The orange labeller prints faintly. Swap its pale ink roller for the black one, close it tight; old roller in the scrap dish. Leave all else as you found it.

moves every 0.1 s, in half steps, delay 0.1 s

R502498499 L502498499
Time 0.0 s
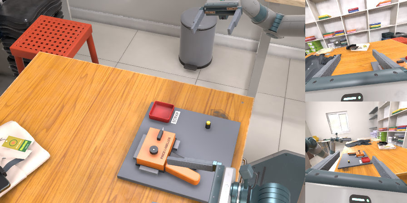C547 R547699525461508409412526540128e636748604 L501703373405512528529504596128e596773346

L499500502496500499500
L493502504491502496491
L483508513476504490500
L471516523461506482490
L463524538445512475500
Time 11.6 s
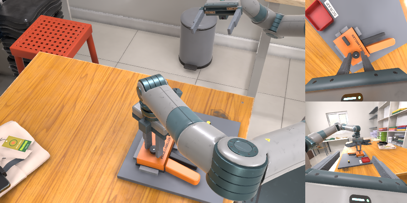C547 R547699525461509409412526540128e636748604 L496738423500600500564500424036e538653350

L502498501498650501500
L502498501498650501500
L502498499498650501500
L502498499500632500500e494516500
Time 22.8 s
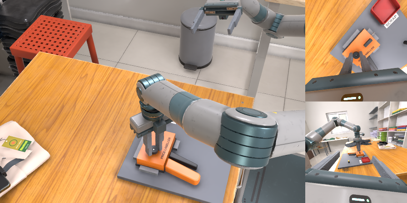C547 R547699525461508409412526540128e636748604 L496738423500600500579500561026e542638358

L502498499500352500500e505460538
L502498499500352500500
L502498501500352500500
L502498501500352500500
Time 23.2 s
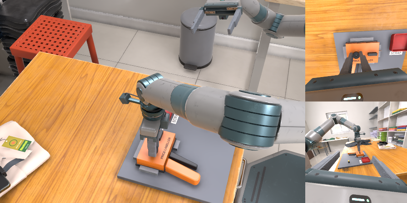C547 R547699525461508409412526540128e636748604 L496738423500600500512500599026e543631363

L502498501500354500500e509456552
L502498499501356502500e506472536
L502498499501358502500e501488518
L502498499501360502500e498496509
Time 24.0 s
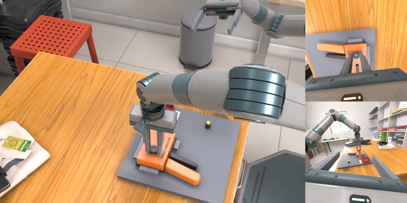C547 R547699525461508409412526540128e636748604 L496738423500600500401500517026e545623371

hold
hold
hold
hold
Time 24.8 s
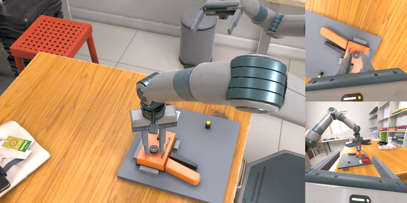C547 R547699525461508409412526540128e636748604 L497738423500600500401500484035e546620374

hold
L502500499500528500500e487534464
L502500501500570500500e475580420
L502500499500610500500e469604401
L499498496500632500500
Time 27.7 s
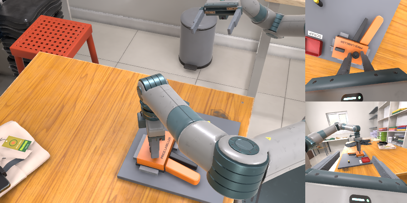C547 R547699525461509409412526540128e636748604 L496738423499600500504500400035e539652350

L502498501500624500500
L502498499498582501500
hold
L502498499
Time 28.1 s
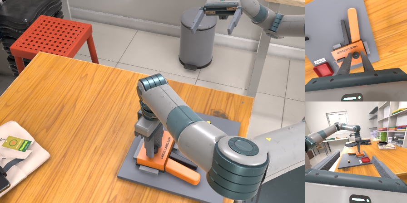C547 R547699525461508409412526540128e636748604 L496738423499600500444499417035e538653350

L502498499500506500500
hold
hold
hold
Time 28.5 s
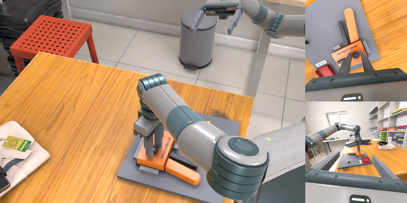C547 R547699525461508409412526540128e636748604 L496738423499600500442500419035e538653350

hold
L502498501500500500480
hold
hold
hold
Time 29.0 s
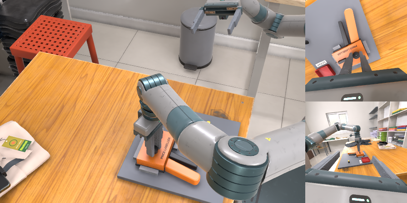C547 R547699525461509409412526540128e636748604 L496738423500600500442499419025e538653350

L502498499500476500500
L502498499500434500500e498496507
L502498499500394500500
L502498499500368500500
L502498499501358502500e501480510
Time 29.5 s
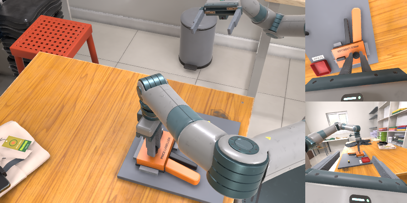C547 R547699525461508409412526540128e636748604 L496738423500600500473500404025e539651351

L502498499501354502500
L502498499501354502500
L502498499502352501500
L502498499502352501500e504478513
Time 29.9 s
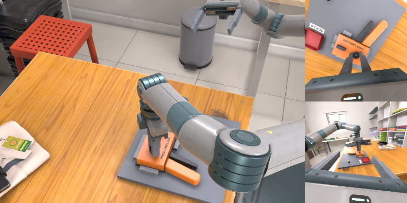C547 R547699525461508409412526540128e636748604 L496738423500600499538500408025e539649352

L502498499502352501500
L502498499501352502500
L502498499501352502500e503474518
L502498499501352502500
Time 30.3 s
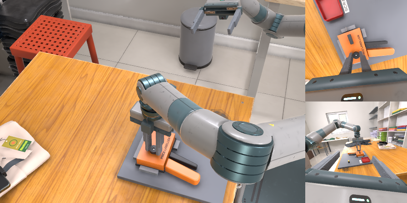C547 R547699525461508409412526540128e636748604 L496738423500600500592500462025e540644354

L502498499501352502500
L502498499501352502500
L502498499500352500500
L502498499500352500500e505464530
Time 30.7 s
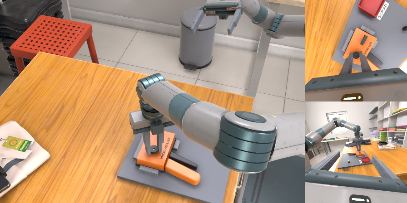C547 R547699525461508409412526540128e636748604 L496738423500600500588500547025e542638358

L502498499500352500500
L502498499501352502500
L504498499501352502500
L504498501501352502500
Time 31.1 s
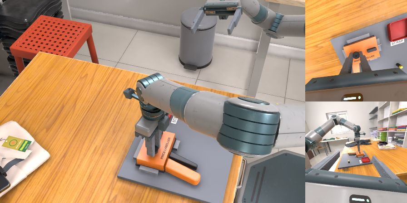C547 R547699525461508409412526540128e636748604 L496738423500600500538500592025e543633361

L504498501500352500500e508456548
L502498499500354500500
L502498499500356500500e503474532
L502498499500358500500e499488519
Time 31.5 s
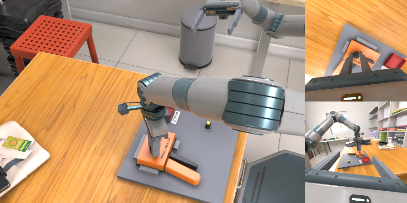C547 R547699525461508409412526540128e636748604 L496738423500600500462500593025e545626368

L502498499501358502500e498494513
L502498499502360501500e498498507
L502498499501360502500e499490519
L502498499501372502500
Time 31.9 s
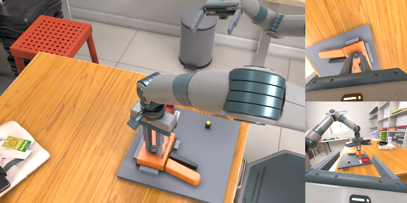C547 R547699525461508409412526540128e636748604 L496738423500600499409500542025e545624370

L502498499501408502500
hold
hold
hold
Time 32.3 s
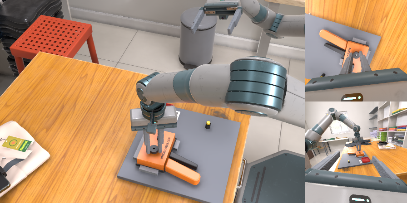C547 R547699525461508409412526540128e636748604 L496738423500600500401500486025e546621374

hold
hold
L502498499500500500511
hold
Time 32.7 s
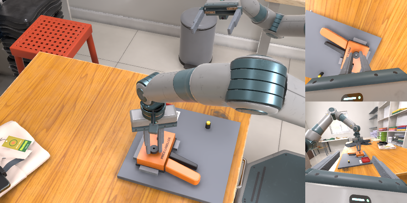C547 R547699525461508409412526540128e636748604 L496738423500600500401500484025e546621374

hold
hold
L500498500501512502500e492516488
L502500501500552500500e481558441
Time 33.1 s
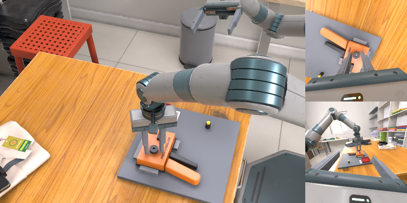C547 R547699525461508409412526540128e636748604 L496738423500600500401500484036e546621374

L502500499500594500500e471596408
L501500498500624500500e472600410
L498498494500638500500
L499496496500644500500
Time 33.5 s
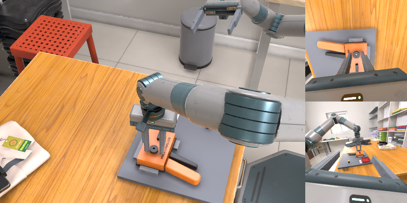C547 R547699525461509409412526540128e636748604 L497738423500600500408500539036e542634361

L502496499500646500500e487548470
L502498499500644500500
L502498499500642500500
L502498499500644500500
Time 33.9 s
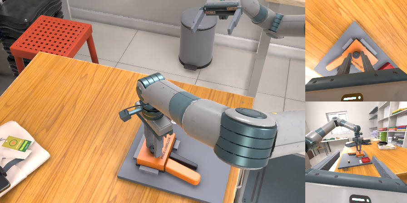C547 R547699525461508409412526540128e636748604 L496738423500600500461500592036e541640356

R502500499500500500496 L502498499500646500500
R498504494504502499500 L502498499500646500500
R493510483509506495489 L502498499500646500500
R484520467518512489500 L502500499500648500500
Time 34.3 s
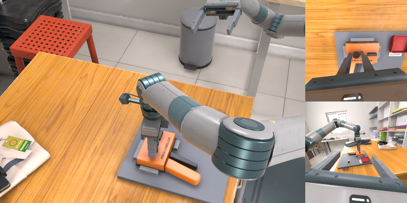C547 R547699525460509409413526541114e636748604 L496738423500600500527500596036e540643355

R473530450524518483486 L502498499500648500500e491530490
R464540435533524476500 L502498499500648500500
R459546424538530472486 L502498499500648500500
R456548419542534471500 L502498499500648500500e491528492
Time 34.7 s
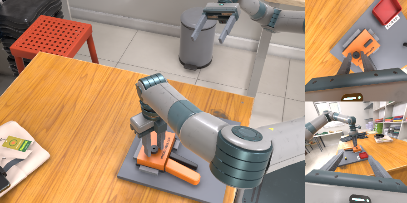C547 R542706515453528417421529554086e629740607 L496738423500600500592500540036e539648352

R456548419542536473485 L502498499500648500500
R454548420544538473500 L502498499500648500500
R454548420542538473486 L502498501500648500500e491526496
R456546421542540473500 L502498501498648501500e495506504
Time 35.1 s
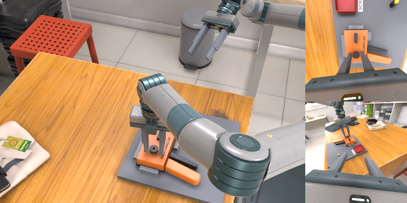C547 R534714503445553435437525574057e610728602 L496738423500600500593500463036e539652351

R457546423543540475486 L502498499498646501500
R459548424543540475500 L502498499498646501500
R460548428543540477489 L502498499499648498500
R464548435540538480500 L502498501499648498500e496496507
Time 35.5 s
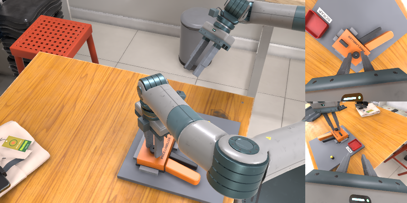C547 R527722491443573461457515589032e586717586 L496738423499600500540500408036e539652350

R472544446535534484496e406438384 L502498501499648498500
R482536459528528488500e433444413 L502496501500648500500
R491526476519520492500e458448448 L502496501500638500500
R496516487 L502498501500600500500
